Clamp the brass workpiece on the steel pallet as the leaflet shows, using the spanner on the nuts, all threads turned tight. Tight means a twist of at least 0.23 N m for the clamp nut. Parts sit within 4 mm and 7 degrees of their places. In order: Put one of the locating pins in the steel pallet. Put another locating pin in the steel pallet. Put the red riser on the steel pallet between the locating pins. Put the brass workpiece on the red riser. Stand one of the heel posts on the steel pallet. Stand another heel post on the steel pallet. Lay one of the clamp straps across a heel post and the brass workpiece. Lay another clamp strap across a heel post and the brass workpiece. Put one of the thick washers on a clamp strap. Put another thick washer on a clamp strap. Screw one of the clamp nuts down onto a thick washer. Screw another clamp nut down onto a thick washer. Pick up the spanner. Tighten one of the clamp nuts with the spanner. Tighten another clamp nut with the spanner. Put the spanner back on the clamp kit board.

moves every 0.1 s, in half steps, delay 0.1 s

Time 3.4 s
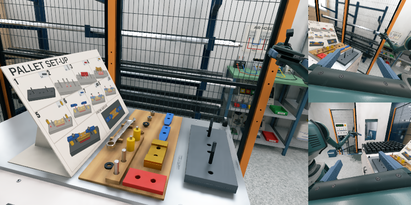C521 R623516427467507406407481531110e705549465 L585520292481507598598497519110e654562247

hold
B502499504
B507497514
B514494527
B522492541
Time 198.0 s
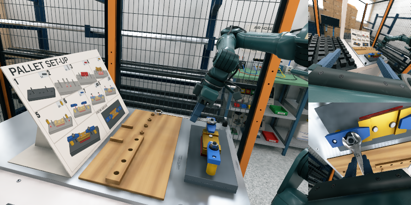C521 R537570403470595507475500403019e579503468 L589520245428507570569497572110e671562247

R510500520498538501500
R510500520498540501500
R511500519499540498500
R513500518499538498500
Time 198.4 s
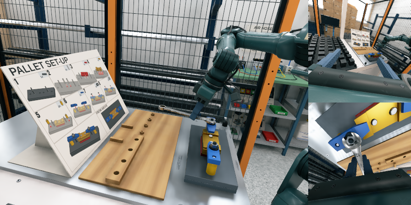C521 R538570407473595515450499413019e579503468 L589520245428507570569497572110e671562247

R515500517500536500500
R514500515500534500500
R515500512499532498500
R513500511499530498500
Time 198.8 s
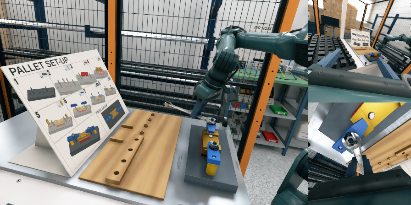C521 R540570410477595521431499427019e579503468 L589520245428507569569497572110e671562247

R512500509499524498500
R510500505499516498500
R507500503
hold
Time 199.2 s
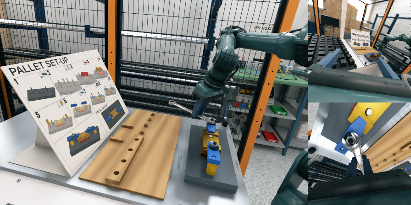C521 R541570412479595523423499436019e579503468 L589520245428507570569496572110e671562247

hold
R504500500499500498500
R501500497499492498500
R498500497499490498500
R495500499500492500500
R492498502
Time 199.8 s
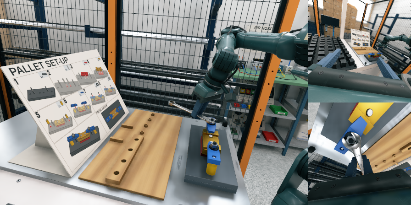C521 R541570411479595522426499433019e579503468 L589520245428507570569497572110e671562247

R491498505
R491498505
R491498505
R491498505
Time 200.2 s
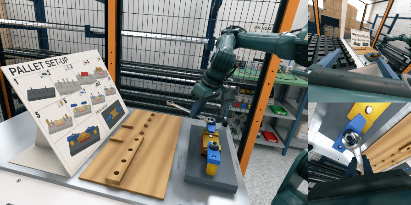C521 R539570412479595522426499432019e580503468 L589520245428507570569497572110e671562247

R491498505
R491498505
R491498505
R493498507
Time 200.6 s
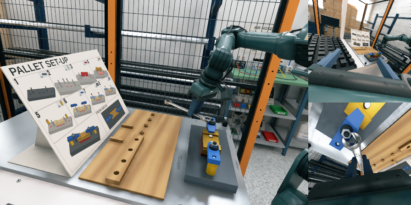C521 R537570413479595522427499432019e580503468 L589520245428507570569497572110e671562247

R494498506
R495498503
hold
hold
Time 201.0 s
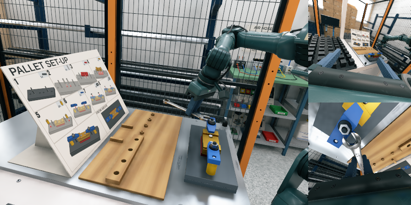C521 R536570414479595522427499432019e580503468 L589520245428507570569497572110e671562247

hold
R500482500
R497466499500502500500
R481468500500516500500
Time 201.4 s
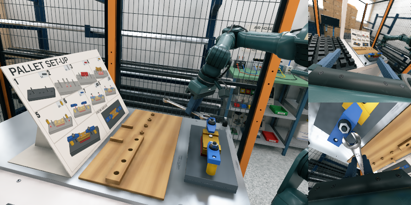C521 R536568414479595522427499432019e581502469 L589520245428507570569497572110e671562247

R465482500500534500500
R463494501502560499500
R471502502503584501500
R472506501501596502500e449514466
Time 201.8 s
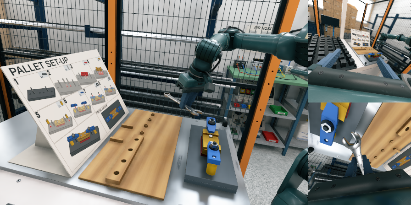C521 R530564415488595528408500460019e575505465 L589520245428507569569497572110e671562247

R471508499501598502500e456512466
R466510498501596502500e458508465
R463514497501598502500e462512465
R459512494501598502500
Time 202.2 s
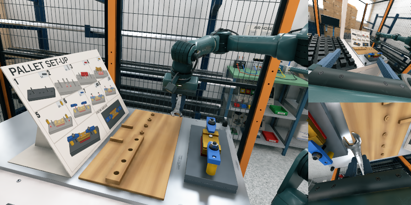C521 R522567414512595528408500540019e563508456 L589520245428507569569497572110e671562248

R459514494501598502500
R458512493501598502500
R457514491501596502500
R454514490501598502500
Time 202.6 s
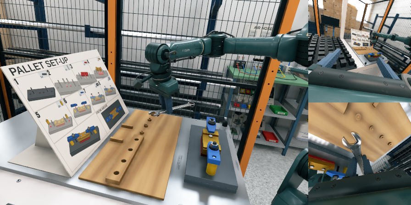C521 R514570413527595516450499587019e559510451 L589520245428507569569497572110e671562248

R453514491500598500500
R452514490500598500500
R452514490501598502500
R450512491501598502500
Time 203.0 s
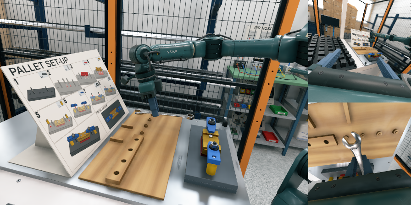C521 R504573410531595494521499598019e555513446 L589520245428507569569497572110e671562248

R447512490498598501500e496502493
R448514492498598501500e496500498
R451514492500598500500
R455512495500598500500
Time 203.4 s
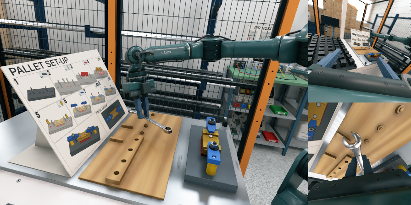C521 R493576408519595474581500559019e554514444 L589520245428507569569497572110e671562247

R457512496499598503500
R463510497499590503500
R467510499498580501500
R465518500500554500500
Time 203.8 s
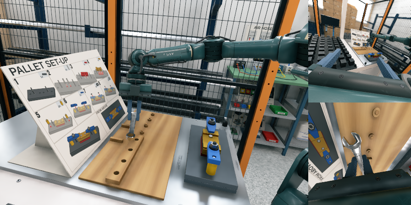C521 R484578408498595468600501494019e556515447 L589520245428507570569497572110e671562247

R464528499500528500500
R475532497500510500500
R490530499
R500522500
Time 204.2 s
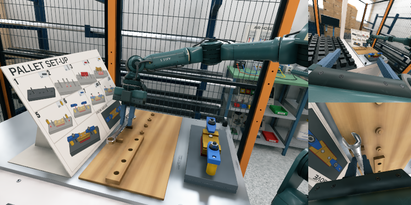C521 R478584407492595469597500475019e554517443 L589520245428507569569497572110e671562247

R501514502
R500506500
hold
hold
R500502500499500498513
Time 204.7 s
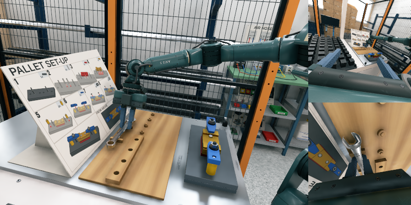C521 R478587407491595469597501475019e554519443 L589520245428507570569497572110e671562247

hold
hold
hold
hold
